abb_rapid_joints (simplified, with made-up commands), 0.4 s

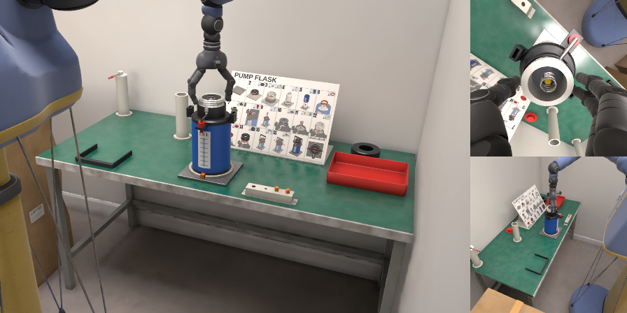R joints 104 52 -122 114 -67 -1 24, 672 -339 308, 1 2 -100, -57 82 1, 102, tips 0 -65 177, 15 60 178, -15 60 178. Torso joints 874. Base. Camera -838 -968 846, 85 30 -43, 34 -94 2
MoveAbsJ [104.1,52.4,-121.5,114.2,-67.1,-0.5,24.3], v10, fine, tool0;
g_MoveTo 102.0;
Set_thumb [0.0,-64.7,176.6];
Set_index [15.2,59.8,178.2];
Set_middle [-15.2,59.8,178.1];
Set_torso [873.7];
Set_base [0.0,0.0,0.0];

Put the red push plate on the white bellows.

MoveAbsJ [105.0,52.3,-122.3,114.5,-66.9,-0.1,24.7], v10, fine, tool0;
g_MoveTo 103.2;
Set_thumb [0.0,-63.7,176.6];
Set_index [15.2,61.7,178.0];
Set_middle [-15.2,61.7,178.0];
